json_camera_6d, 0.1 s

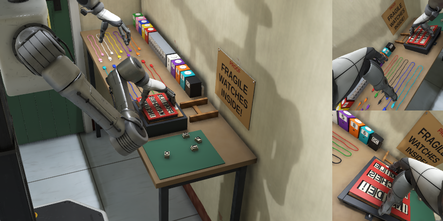R -43 -24 1785, -1 82 58, 94 -18 28, 104, tips 8 -17 130, 25 119 131, 6 118 133, -12 119 128. L -237 -314 1925, 0 83 55, -100 -5 7, 104, tips 9 10 133, 25 -112 135, 6 -113 135, -11 -113 131. Base. Camera 1048, 0 -83 -56
{"right": {"position": [-0.043, -0.024, 1.785], "rotation": [-0.336, -0.549, 0.765, 0.942, -0.183, 0.282], "gripper": 0.104, "thumb": [0.008, -0.017, 0.130], "index": [0.025, 0.119, 0.131], "middle": [0.006, 0.118, 0.133], "ring": [-0.012, 0.119, 0.128]}, "left": {"position": [-0.237, -0.314, 1.925], "rotation": [-0.083, 0.552, -0.829, -0.997, -0.046, 0.069], "gripper": 0.104, "thumb": [0.009, 0.010, 0.133], "index": [0.025, -0.112, 0.135], "middle": [0.006, -0.113, 0.135], "ring": [-0.011, -0.113, 0.131]}, "base": [0.000, 0.000, 0.000]}

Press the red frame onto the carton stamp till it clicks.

{"right": {"position": [-0.042, -0.023, 1.785], "rotation": [-0.334, -0.551, 0.764, 0.942, -0.183, 0.280], "gripper": 0.104, "thumb": [0.009, 0.035, 0.131], "index": [0.023, 0.084, 0.138], "middle": [0.006, 0.099, 0.135], "ring": [-0.011, 0.111, 0.130]}, "left": {"position": [-0.236, -0.314, 1.925], "rotation": [-0.083, 0.553, -0.829, -0.997, -0.047, 0.069], "gripper": 0.104, "thumb": [0.009, 0.010, 0.133], "index": [0.025, -0.112, 0.135], "middle": [0.006, -0.113, 0.135], "ring": [-0.011, -0.113, 0.131]}, "base": [0.000, 0.000, 0.000]}
